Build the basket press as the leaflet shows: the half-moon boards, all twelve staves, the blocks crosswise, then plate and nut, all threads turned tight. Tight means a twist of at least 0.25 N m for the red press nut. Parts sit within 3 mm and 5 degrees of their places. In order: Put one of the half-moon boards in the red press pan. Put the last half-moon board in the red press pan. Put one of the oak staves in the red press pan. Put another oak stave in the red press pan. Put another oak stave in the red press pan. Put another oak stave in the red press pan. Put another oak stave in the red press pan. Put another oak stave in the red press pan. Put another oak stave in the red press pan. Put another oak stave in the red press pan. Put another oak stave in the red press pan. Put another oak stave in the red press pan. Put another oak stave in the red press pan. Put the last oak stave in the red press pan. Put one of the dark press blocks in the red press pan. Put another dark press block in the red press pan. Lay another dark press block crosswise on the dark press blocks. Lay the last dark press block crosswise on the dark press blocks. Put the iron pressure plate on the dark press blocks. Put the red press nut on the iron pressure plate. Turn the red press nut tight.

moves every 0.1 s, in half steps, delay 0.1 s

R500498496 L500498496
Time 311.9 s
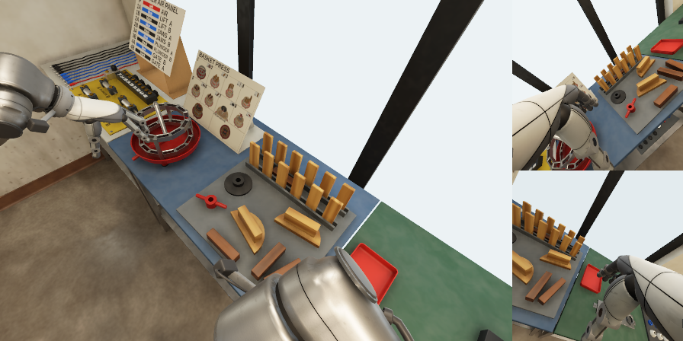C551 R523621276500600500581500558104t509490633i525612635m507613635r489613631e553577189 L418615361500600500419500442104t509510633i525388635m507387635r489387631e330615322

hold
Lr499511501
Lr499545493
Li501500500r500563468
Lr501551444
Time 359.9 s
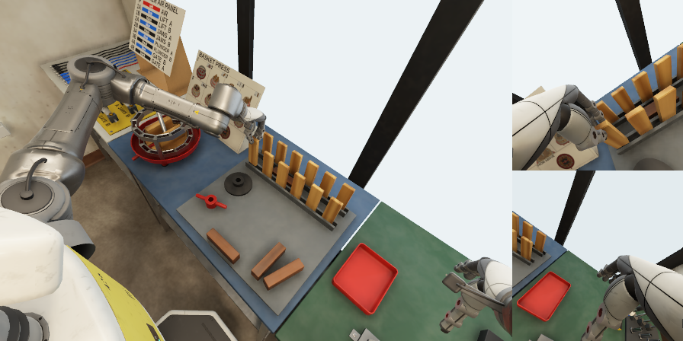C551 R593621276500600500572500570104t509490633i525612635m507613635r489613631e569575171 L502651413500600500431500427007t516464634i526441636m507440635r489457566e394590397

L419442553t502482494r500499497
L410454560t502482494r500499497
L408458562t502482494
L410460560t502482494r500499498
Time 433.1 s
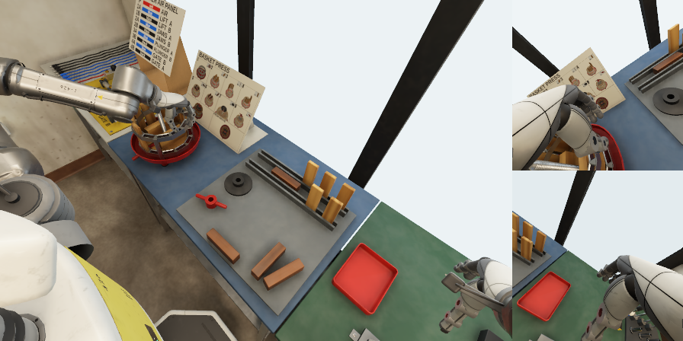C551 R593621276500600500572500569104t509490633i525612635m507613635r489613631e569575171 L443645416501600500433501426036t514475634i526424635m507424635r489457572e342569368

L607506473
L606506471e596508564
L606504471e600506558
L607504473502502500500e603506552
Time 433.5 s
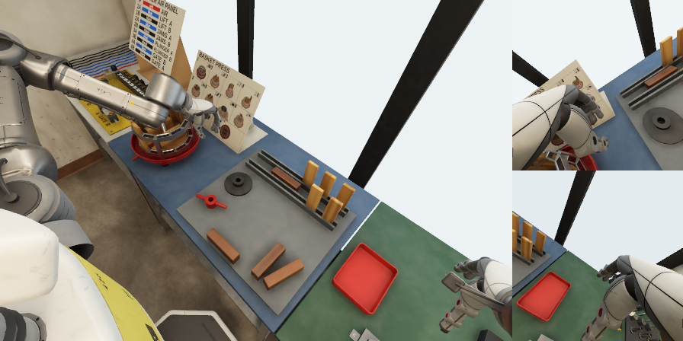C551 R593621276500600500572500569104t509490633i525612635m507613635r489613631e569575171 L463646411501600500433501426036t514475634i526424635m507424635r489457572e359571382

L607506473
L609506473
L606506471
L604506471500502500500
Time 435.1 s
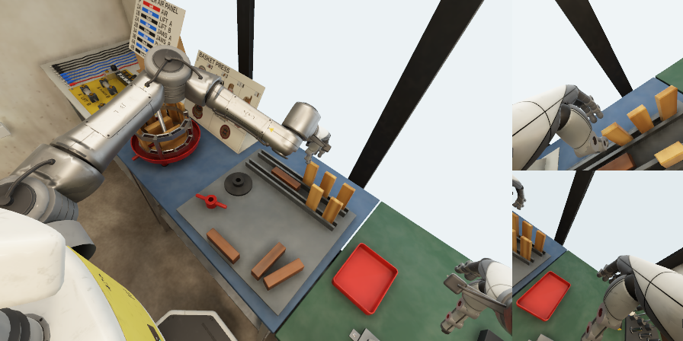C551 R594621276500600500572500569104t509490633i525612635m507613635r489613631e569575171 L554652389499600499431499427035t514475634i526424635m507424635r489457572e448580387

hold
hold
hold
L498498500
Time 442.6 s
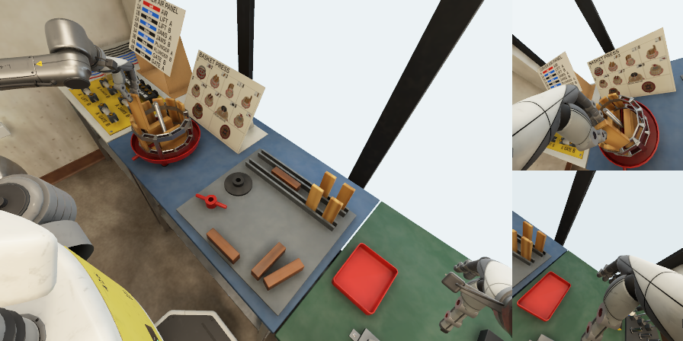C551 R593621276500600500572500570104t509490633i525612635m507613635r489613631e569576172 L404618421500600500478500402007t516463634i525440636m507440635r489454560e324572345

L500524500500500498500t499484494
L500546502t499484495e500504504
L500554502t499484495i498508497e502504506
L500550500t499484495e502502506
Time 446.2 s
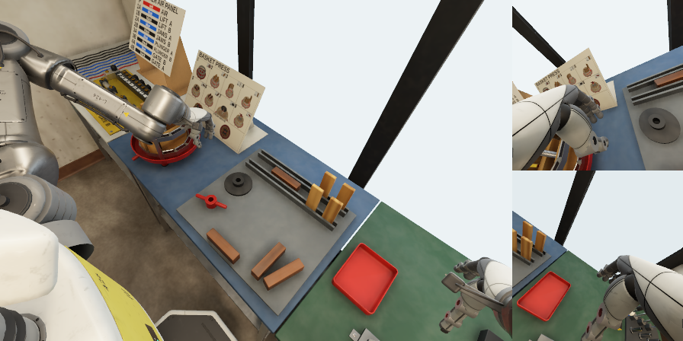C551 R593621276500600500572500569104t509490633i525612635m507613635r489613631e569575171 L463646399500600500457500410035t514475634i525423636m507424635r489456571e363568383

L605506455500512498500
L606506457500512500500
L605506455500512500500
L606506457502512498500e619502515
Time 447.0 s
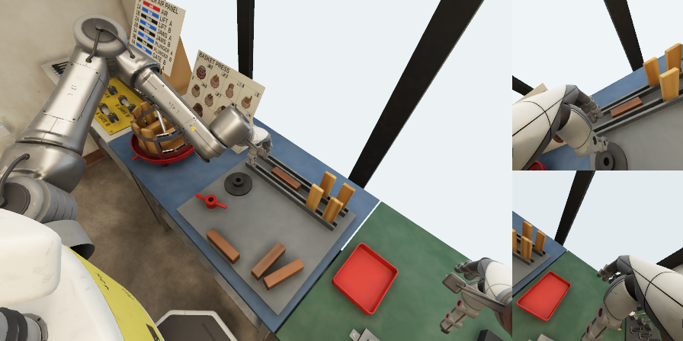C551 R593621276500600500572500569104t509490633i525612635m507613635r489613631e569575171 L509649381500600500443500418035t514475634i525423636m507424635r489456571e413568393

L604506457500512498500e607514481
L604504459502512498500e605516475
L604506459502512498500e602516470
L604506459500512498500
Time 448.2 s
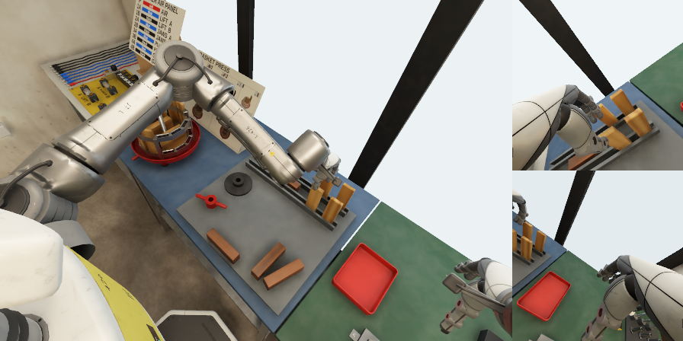C551 R593621276500600500572500570104t509490633i525612635m507613635r489613631e569575171 L555652363500600500429500429035t514475634i525423636m507424635r489456571e457575380

L494518500t501495500i500506500m500505500e506508498
L492534502i500506500
L492540502t501496500i500507500m500505500
L494536500t501496500i500506499m500505500
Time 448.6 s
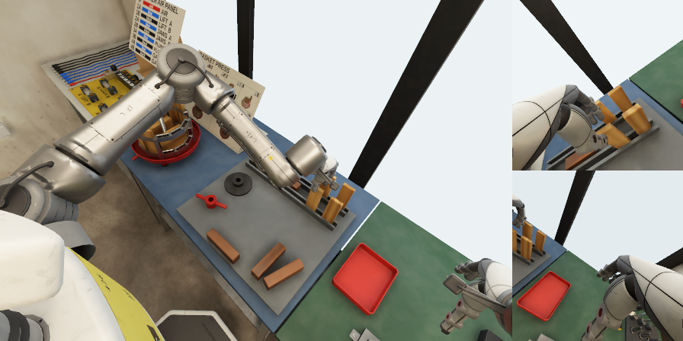C551 R593621276500600500572500570104t509490633i525612635m507613635r489613631e569576171 L554656363500600500429500429027t515471634i525429636m507428635r489456571e458576380

L496522500i500507499m500505500
Lt501496500i500506500m500505500
Lt501496500m500505500
Lt501496500i500505500m500505500
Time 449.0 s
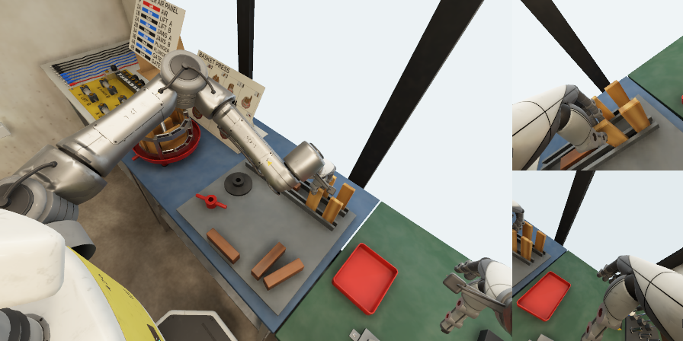C551 R593621276500600500572500570104t509490633i525612635m507613635r489613631e569575171 L554661364500600500430500429015t516467634i525437635m507434635r489456571e458580381

L496500500t501496500i500506500m500505500
Lt500501500i500501500m500505500
Lt500498499i500502499m500501499
Lt501491497i499505498m499502498r500500499
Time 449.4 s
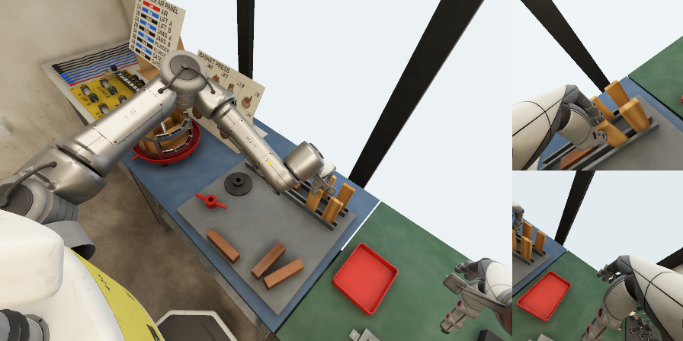C551 R593621276500600500572500570104t509490633i525612635m507613635r489613631e569575171 L554661363500600500429500429010t516466635i526440636m507440636r489456571e458580381

Lt502483495i498507497m499504497r500500497
Lt502481495i498509497m499507497
Lt502482495r500500497
Lt501483495r500500497
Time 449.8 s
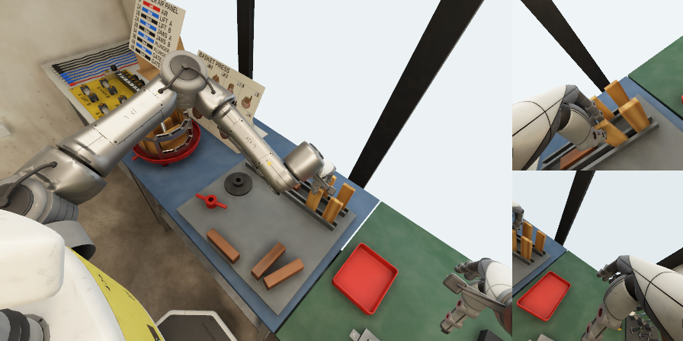C551 R593621276500600500572500570104t509490633i525612635m507613635r489613631e569575171 L554662363500600500429500429007t516463634i526440636m506440635r489456568e458580381

L496498500t501484494i497510496m500508496r500500497
L494498502t501484494r500500497
Lt501484494r500499497
Lt501483495r500499497
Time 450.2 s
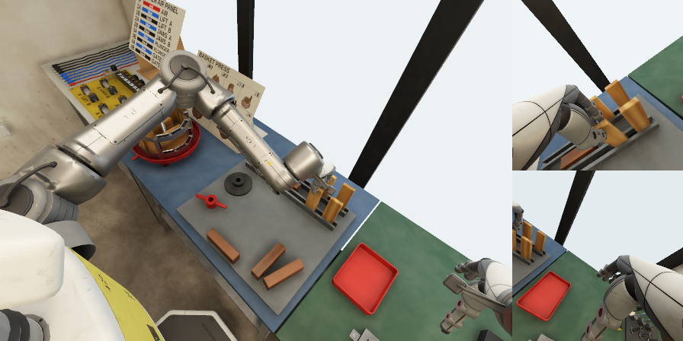C551 R593621276500600500572500570104t509490633i525612635m507613635r489613631e569575171 L554662364500600500430500429007t516463634i525440636m507440635r489456564e458580381

Lt501483495i499510496m499507497r500499497
Lt501483495r500499498
L498484500t501483494
L498458500t501483494r500498499
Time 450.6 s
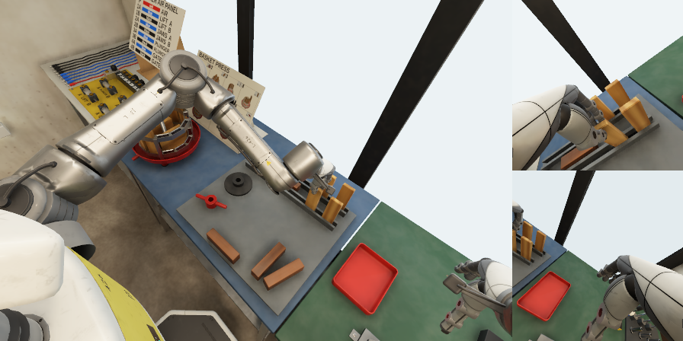C551 R593621276500600500572500570104t509490633i525612635m507613635r489613631e569575171 L554661364500600500430500429007t516463634i526441636m506440635r489455561e458580381

L488434503500498500500t501483494e486456499
L471418510500494500500t501483494e474442502
L445424521500488500500t501483494e457448511
L420448533500482500500t501483494e437462522
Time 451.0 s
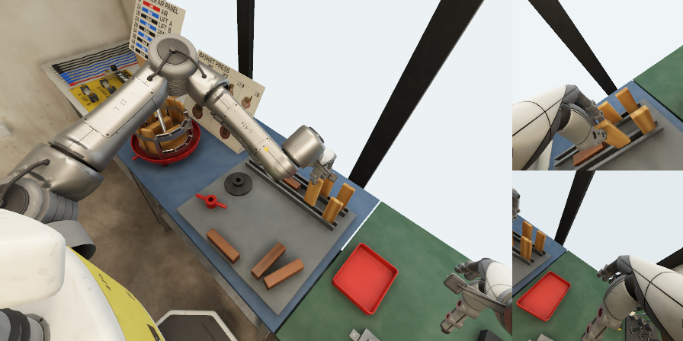C551 R594621276500600500572500570104t509490633i525612635m507613635r489613631e569575171 L550648365501600500432501427007t516463634i526441636m506440635r489453560e454572381

L402470540500480500500t501483494e428474527
L399476544500478500500t501483494e423478525
L397476545500476502500t501483494e421480521
L396478543500476502500t500483494e421482517
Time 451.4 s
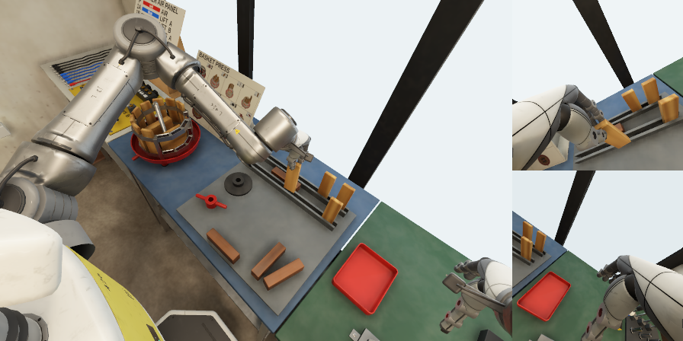C551 R593621276500600500572500570104t509490633i525612635m507613635r489613631e569575171 L531641374502600500443501418007t516463634i526441636m506440635r489453560e438565387

L396478541500476502500t500483494e419482515
L396478543500476502500t500483494e417484511
L396478543500478502500t500483494e414486507
L396480543498478502500t500483494e410490504
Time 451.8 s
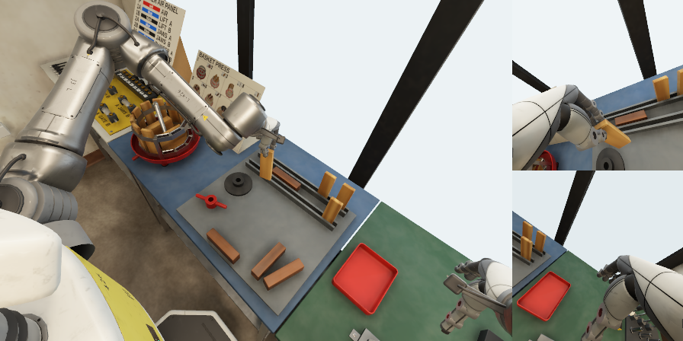C551 R593621276500600500572500570104t509490633i525612635m507613635r489613631e569575171 L512637381501600501456501410007t516463634i526441636m506440635r489453560e420561390

L397478545498476502500t500483494e410492500
L397478545500476502500t500483494e410494496
L396478543500476502500t500483494e411494490
L396478543500476502500t500483494
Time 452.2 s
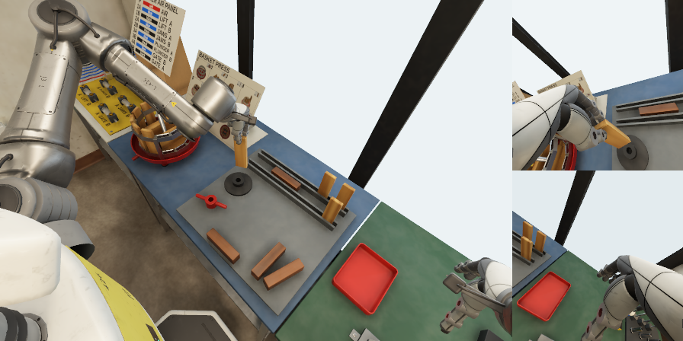C551 R593621276500600500572500570104t509490633i525612635m507613635r489613631e569575171 L489632391501600500473501404007t516463634i526441636m506440635r489453560e399559390

L396478543500476502500t500483494i497510496
L396478543500476502500t500484494
L396478543500476502500t500484495
L397478545500476502500t500483495m500507497
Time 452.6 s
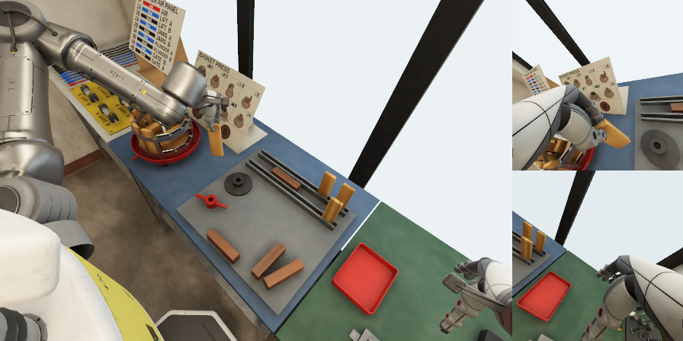C551 R593621276500600500572500570104t509490633i525612635m507613635r489613631e569575171 L468627400501600500490500400007t516463634i526441636m506440635r489453560e379559386

L396478543500476502500t500483495
L398478542500478502500t500483494
L398478542500478500500t500483494
L398478542500476500500t500483494
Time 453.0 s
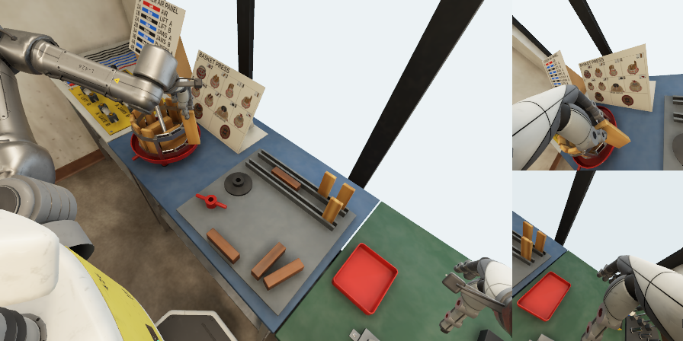C551 R593621276500600500572500570104t509490633i525612635m507613635r489613631e569575171 L447623409500600500507500400007t516463634i526441636m507440635r489453560e360562379

L398478540500476502500t500483494
L398478540500476502500t500483494
L410480536502480502500t499484494
L428482529502484502500t499484494
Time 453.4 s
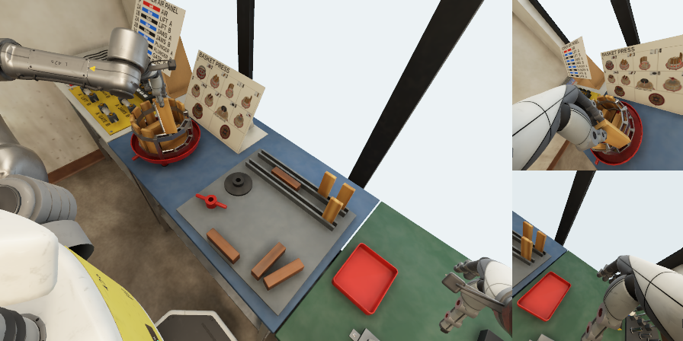C551 R593621276500600500572500570104t509490633i525612635m507613635r489613631e569575171 L428619417501600500522500402007t516463634i526441636m507440635r489453560e345566370

L453488519500488502500t499483495
L478494507500494500500t499483495
Lt499483495
Lt499483494
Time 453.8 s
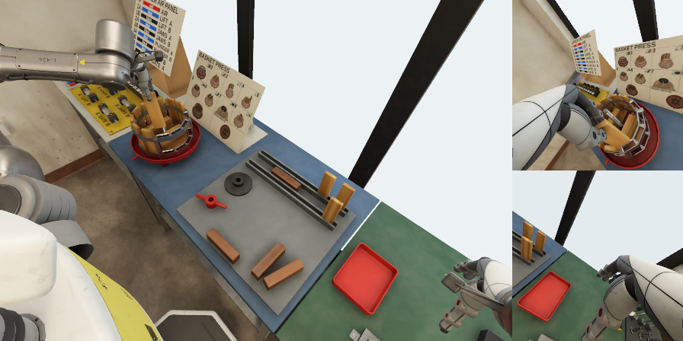C551 R593621276500600500572500570104t509490633i525612635m507613635r489613631e569575171 L417617422500600500530500405007t516464634i526441636m507440635r489453560e340568365

Lt499483494
Lt499483494
Lt499483494
L500498496t499483494
L502498496t499483495
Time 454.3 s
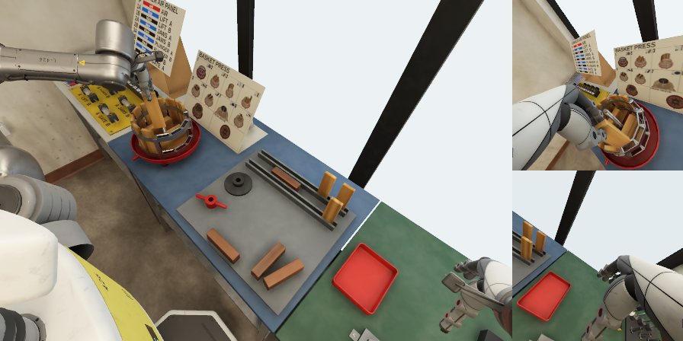C551 R593621276500600500572500570104t509490633i525612635m507613635r489613631e569575171 L417617422500600500530500405007t516463634i526441636m507440635r489453560e340568365

Lt499483495
Lt499483494
Lt499483494
L498502498t499483494
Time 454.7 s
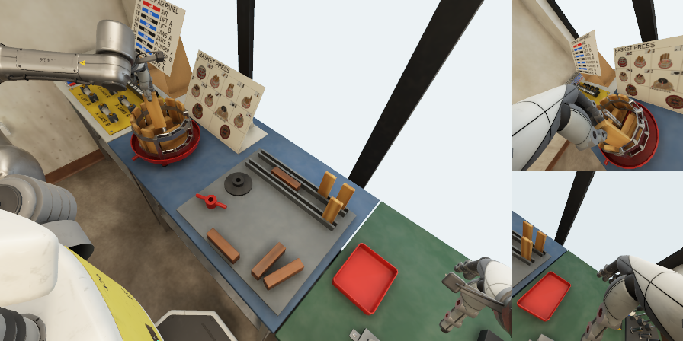C551 R593621276500600500572500570104t509490633i525612635m507613635r489613631e569575171 L418617421500600500530500405007t516463634i526441636m507440635r489453560e340568366

L496524500498498500500t499483494
L494548502t499483494
L494556502498498500500t499483494
L496554500t498483494
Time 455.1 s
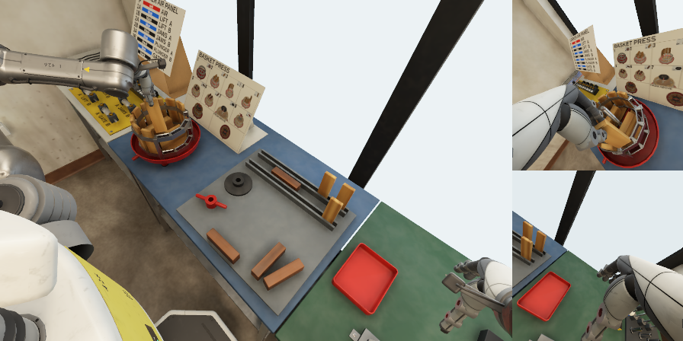C551 R593621276500600500572500570104t509490633i525612635m507613635r489613631e569575171 L417622422500600499531499405007t516463634i526441636m507440635r489453560e340568366

L498558498500500500500t498483494
L498570496t498483494
L498578498t498483495
L498580498t498483495
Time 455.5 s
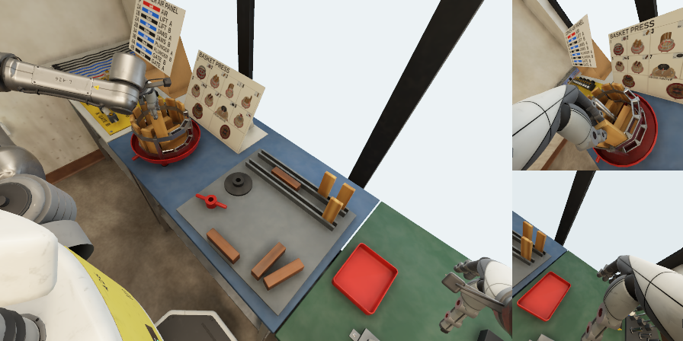C551 R593621276500600500572500570104t509490633i525612635m507613635r489613631e569575171 L417638422499600498531499405007t516463634i526441636m507440635r489453560e342569367

L498568498t498483494
L498554498t498483494
L498542498t498483494
L500534498t498483494
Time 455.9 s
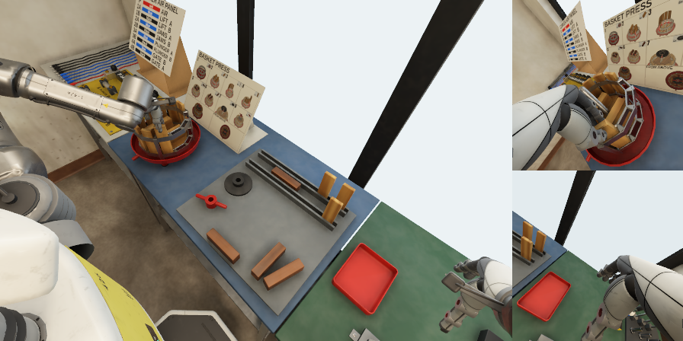C551 R593621276500600500572500570104t509490633i525612635m507613635r489613631e569575171 L417650422500600498531499405007t516463634i526441636m507440635r489453560e344570370

L498518498t498483494
Lt498483494
Lt498483494
Lt498483494
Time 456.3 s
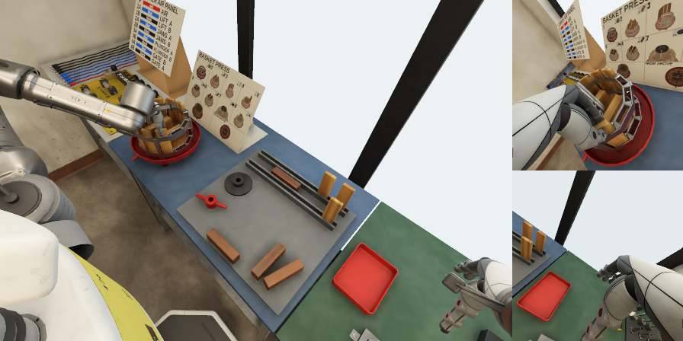C551 R593621276500600500572500570104t509490633i525612635m507613635r489613631e569575171 L417655422500600499531499405007t516464634i525441636m507440635r489453560e345571372

Lt498487496i499507498m500505498
Lt499496499i500502499m500502499
L500498498t500501500i499500500m500499500
L500496498i499499500
L498490498m500499500
L498470498t500501500i500499500m500499500
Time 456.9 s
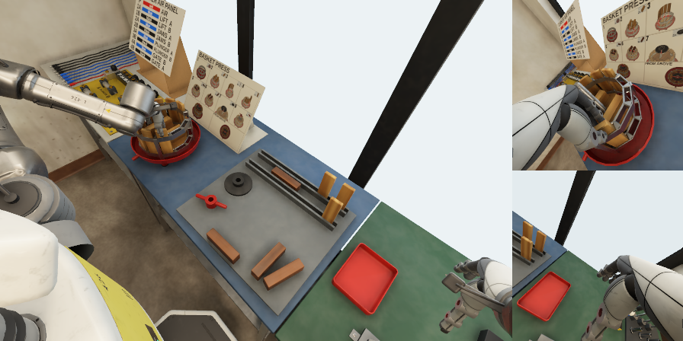C551 R593621276500600500572500570104t509490633i525612635m507613635r489613631e569575171 L417655422500600498531499405011t516466634i525439636m507439635r489453560e346571372

L504450496t500503500i500497500m500497500
L523438491500506500500t499506500i500492500m500492500r500502503
L551442483500512500500t499508500i500488500m500489500r500503507
L581466475500516500500t499508500i500488500m500489500r500503507
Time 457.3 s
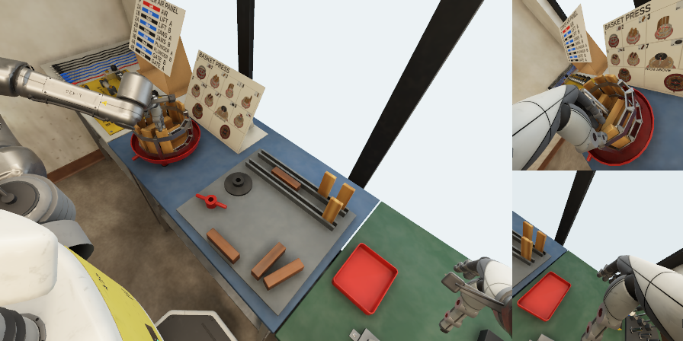C551 R593621276500600500572500570104t509490633i525612635m507613635r489613631e569575171 L419646421500600499530499405017t515469634i525435636m507435635r489454561e344570370

L598492470500518500500t499505500r500501506
L608506467500522500500t500501500r500500504
L608508465500522500500r500500503
L606506463500522500500e589496549
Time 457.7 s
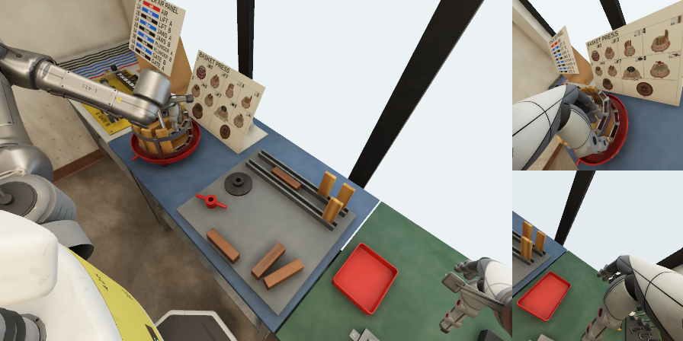C551 R593621276500600500572500570104t509490633i525612635m507613635r489613631e569575172 L438643416499600499517499401036t514476634i525424636m507424635r489456569e356569379

L606506463500522500500e593496544
L606504465500522498500e595498538
L606506465500522498500e596504534
L606506465502522498500e598502528
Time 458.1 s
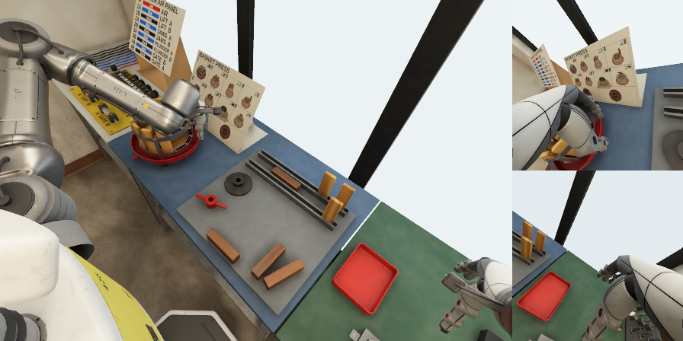C551 R593621276500600500572500569104t509490633i525612635m507613635r489613631e569575171 L461644409499600499501499400035t514475634i525424636m507424635r489456571e375569388

L606508465500524498500
L606508465500524498500
L606506467500522498500
L606506467500522498500
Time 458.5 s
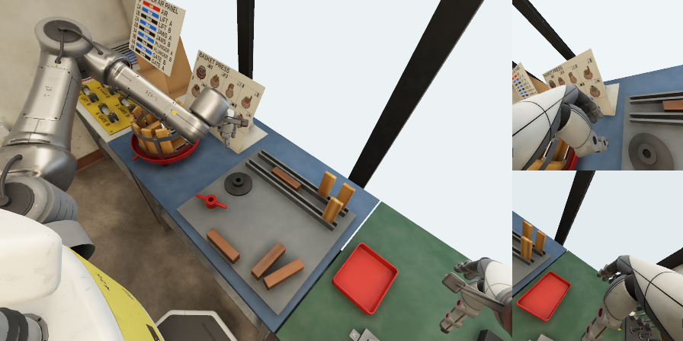C551 R593621276500600500572500569104t509490633i525612635m507613635r489613631e569576171 L481646403499600499486499401035t514475634i525423636m507424635r489456571e395570393

L604506465500522498500e598510502
L604506465502522498500e594510498
L606506467502522498500e598512492
L606506467500522498500e593516488
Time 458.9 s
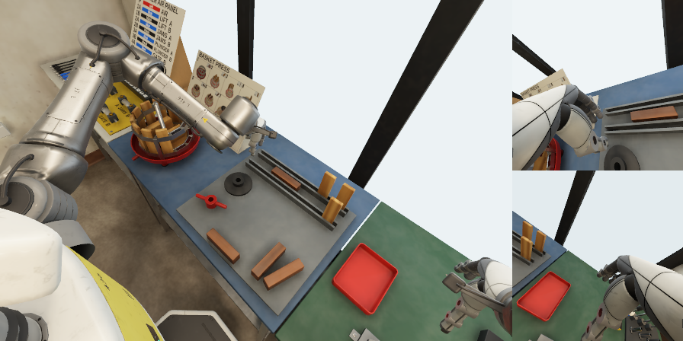C551 R593621276500600500572500569104t509490633i525612635m507613635r489613631e569575171 L507648395499600500469499405035t514475634i525423636m507424635r489456571e416572394

L606506467500522498500e589516484
L604506467500522498500e587518481
L604506467502522496500e585520477
L604506467502522496500e586520471
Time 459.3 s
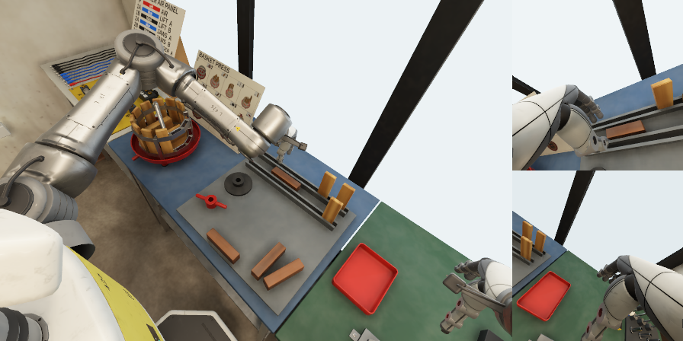C551 R593621276500600500572500569104t509490633i525612635m507613635r489613631e569575171 L530650388498600499454499411035t514475634i525423636m507424635r489456571e435574391

L604506469500522498500
L604506469500522498500
L600506470500522496500
L583504475500518496500
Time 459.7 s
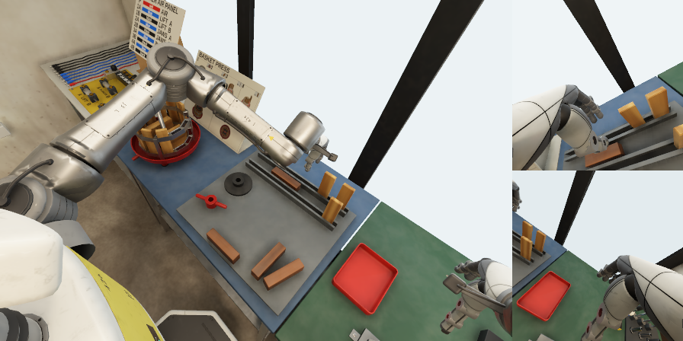C551 R593621276500600500572500569104t509490633i525612635m507613635r489613631e569575171 L550651381499600500442499419035t514475634i525423636m507424635r489456571e453578384

L561502482502514498500e552514467
L532500492
hold
hold
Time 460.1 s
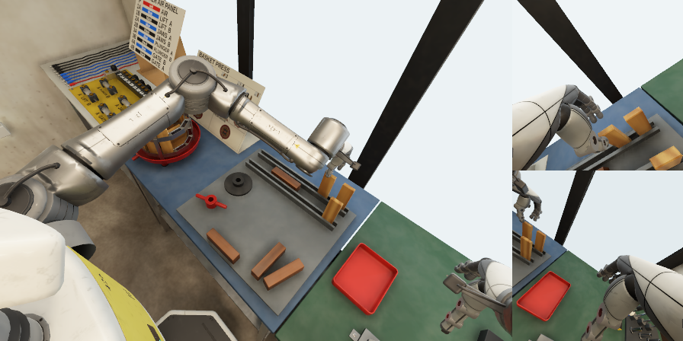C551 R594621276500600500572500569104t509490633i525612635m507613635r489613631e569575171 L568653376499600500432499427035t514475634i525423636m507424635r489456571e464581377

hold
hold
hold
hold
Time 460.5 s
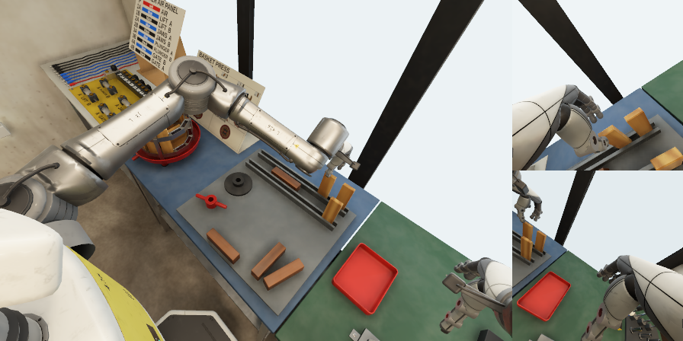C551 R593621276500600500572500570104t509490633i525612635m507613635r489613631e569575171 L567653376500600500432500427035t514475634i525423636m507424635r489456571e464581377

L496498502
hold
hold
hold
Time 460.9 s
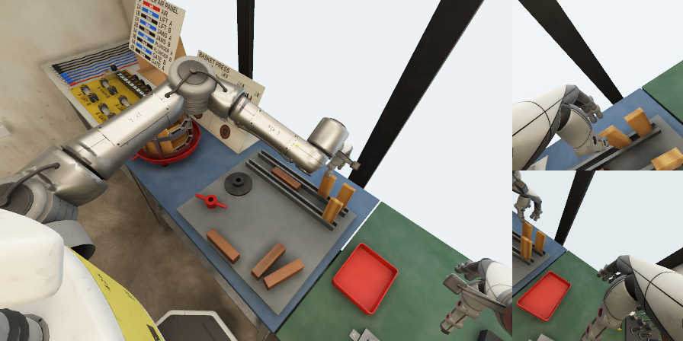C551 R593621276500600500572500569104t509490633i525612635m507613635r489613631e569575171 L567653377500600500432500426035t514475634i525423636m507424635r489456571e464581378

hold
L494516498498502498500t501496500i500505500m500504500
L494534498t501494500i500507500m500505500
L494540500i500507500m500505500
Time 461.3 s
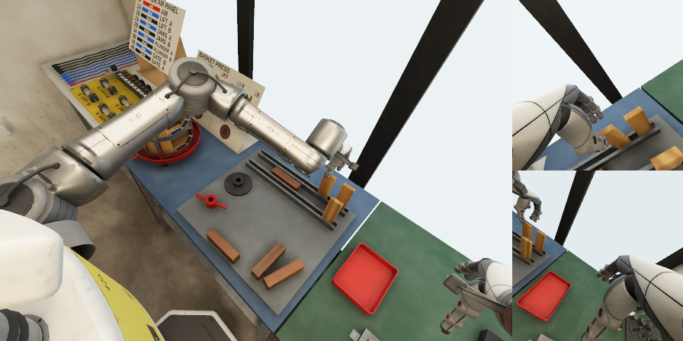C551 R593621276500600500572500570104t509490633i525612635m507613635r489613631e569575171 L567654377500600500432500427033t515474634i525425636m507425635r489456571e463582378

L496534500t501496500i500507499m500505500
L496520498t501496500i500507499m500505500
Lt501496500i500506500m500505500
Lt501496500i500504500m500506500
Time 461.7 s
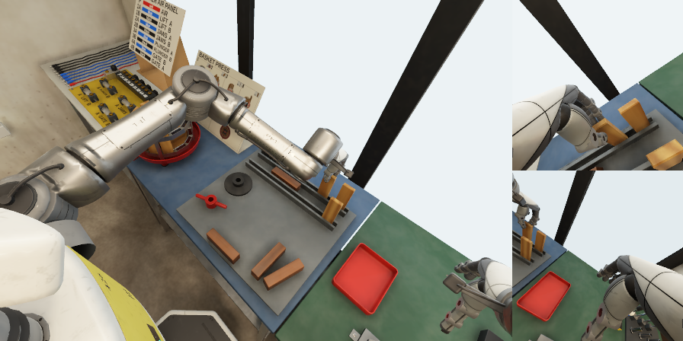C551 R594621276500600500572500570104t509490633i525612635m507613635r489613631e569575171 L567661376500600499432500427017t516467634i525436635m507433636r489456571e463587378

L496498500t501496500i500505500m500506500
Lt501496500i500505500m500506500
Lt500500499i500501500m500506500
Lt500495499i500502499m500502499
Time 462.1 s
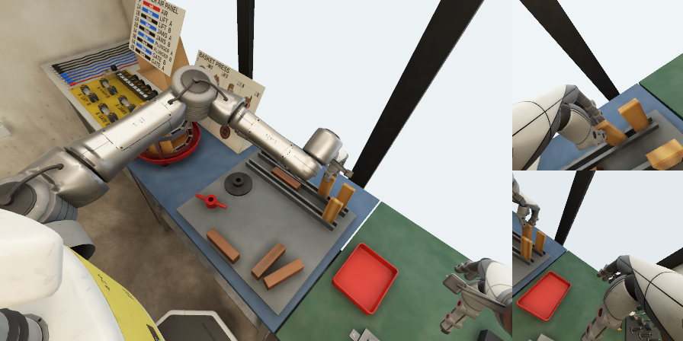C551 R593621276500600500572500570104t509490633i525612635m507613635r489613631e569575171 L567661376500600499432500427009t516465635i526440636m507439636r489456571e463587378

Lt501488496i499505497m499503497r500500498
Lt502481494i498508497m499505496r500500497
Lt502482494m499507496r500500497
L498492500t501483495i498509497r500500497
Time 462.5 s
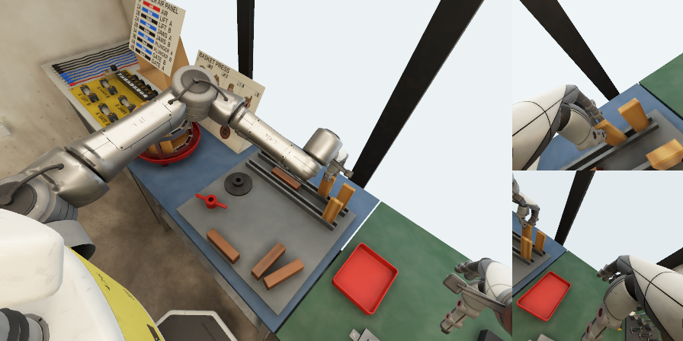C551 R593621276500600500572500570104t509490633i525612635m507613635r489613631e569575171 L567661376500600499432500427008t516463634i525439635m507439635r489456569e463587378

L498470500t501484495r500500497
L494446500t501484495r500500497e500466496
L476426505500494500500t501484495r500499497e486452503
L457420513500488500500t501484495r500499497e473446510
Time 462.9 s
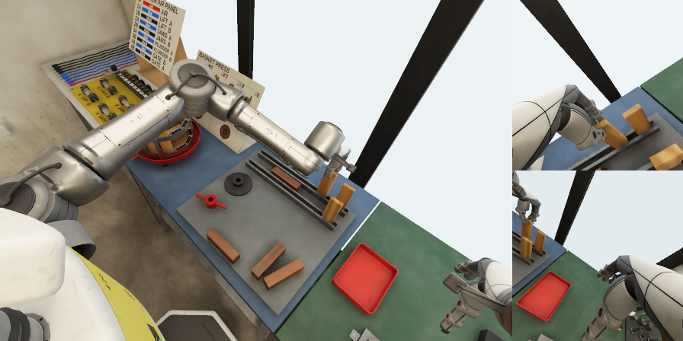C551 R593621276500600500572500570104t509490633i525612635m507613635r489613631e569575171 L566654377501600500432500427007t516463634i525439636m506439635r489456565e463584378

L430434526500478500500t501484495r500499497
L408458534500472500500t501484495
L396474539500468502500t501484495r500499498
L394476541498466502500t501484495e436476526
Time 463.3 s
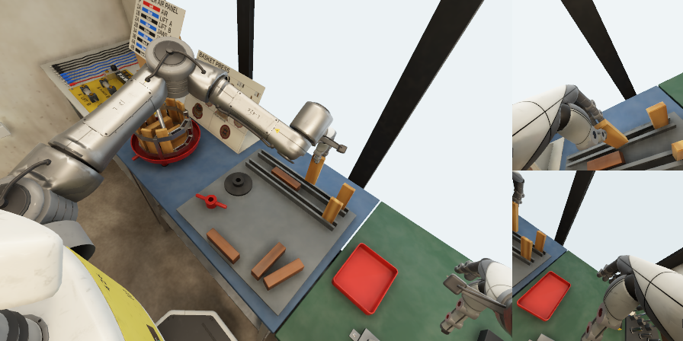C551 R593621276500600500572500570104t509490633i525612635m507613635r489613631e569575171 L551643382501600500445501417007t516463634i525440636m506439635r489455561e452574383

L396478539498466502500t501484495r500499499e435474522
L396478539500466502500t501484495e435476518
L394478539500466502500t501484495e433480516
L394478539500466502500t500484495e431480514
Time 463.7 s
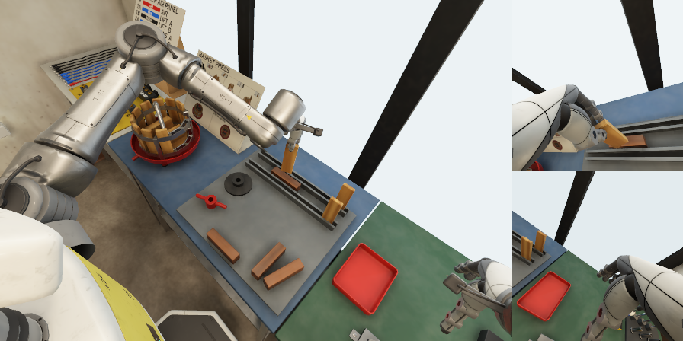C551 R593621276500600500572500570104t509490633i525612635m507613635r489613631e569575171 L530638390501600500467501406007t516463634i525439636m506439635r489454560e437569388

L394476541500466502500t500484495
L394478541498466502500t500484494
L394478539498466502500t500484494
L394478539500464502500t500484494e430484502
